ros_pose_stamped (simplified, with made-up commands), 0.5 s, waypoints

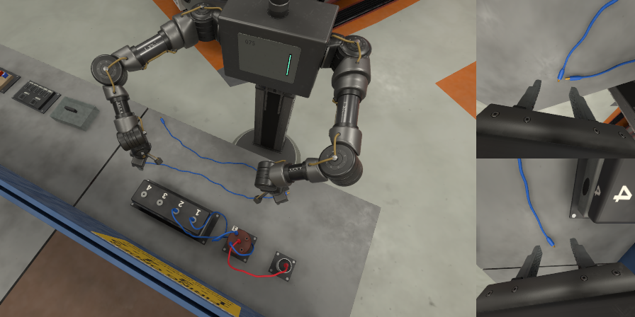R 527 -445 108, 5 -29 -96, 99 16 0, 56. L 451 193 109, -18 22 -96, -78 -63 0, 56. Base. Camera 799 177 1191, -37 -18 -91, -36 93 -4
right_pose: {position: {x: 0.5270, y: -0.4452, z: 0.1084}, orientation: {x: 0.642, y: 0.752, z: -0.095, w: 0.115}}
right_gripper: {position: 0.0560}
left_pose: {position: {x: 0.4514, y: 0.1929, z: 0.1092}, orientation: {x: -0.893, y: 0.428, z: 0.129, w: 0.061}}
left_gripper: {position: 0.0557}
base: {forward: 0.0000, left: 0.0000, turn_left: 0.000}

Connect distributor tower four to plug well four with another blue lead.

right_pose: {position: {x: 0.5115, y: -0.5139, z: 0.0661}, orientation: {x: 0.535, y: 0.805, z: -0.141, w: 0.213}}
left_pose: {position: {x: 0.4199, y: 0.2042, z: 0.0652}, orientation: {x: -0.865, y: 0.431, z: 0.231, w: 0.113}}
base: {forward: 0.0001, left: 0.0000, turn_left: 0.000}
